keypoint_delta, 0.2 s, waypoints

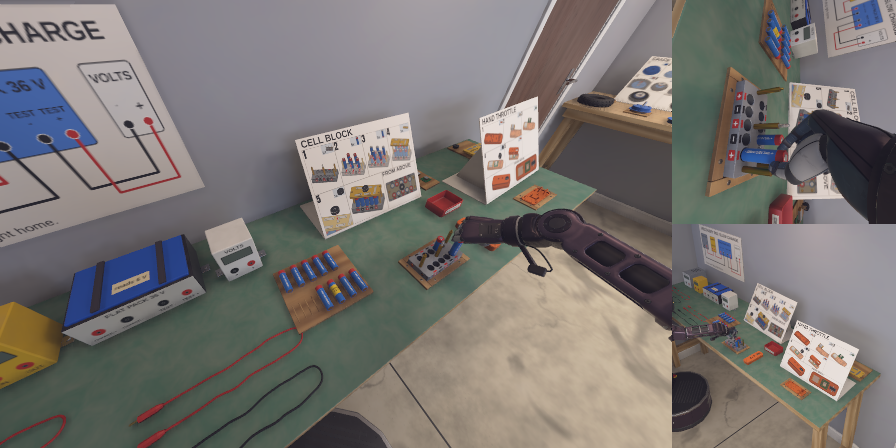R 327 443 392, 5 83 56, -98 -6 17, 6, tips 13 26 104, 13 52 105, 6 38 53, -9 36 47, -18 35 43. Base. Camera 528, 0 70 72, 100 0 0

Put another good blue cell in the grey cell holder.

R500503500494499500506500498t501510498i501491497m500500500r500500500l501499500 B500500500
